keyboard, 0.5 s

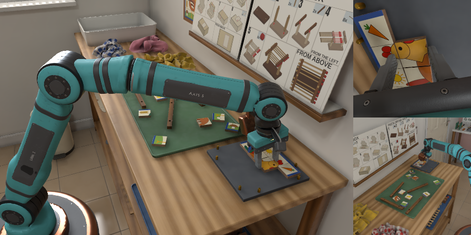R 282 611 692, 16 98 6, -92 17 -36, 52. Camera 646, 0 55 84, 100 0 0

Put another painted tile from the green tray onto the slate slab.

> a6 r7 w87 k3 j9 z40
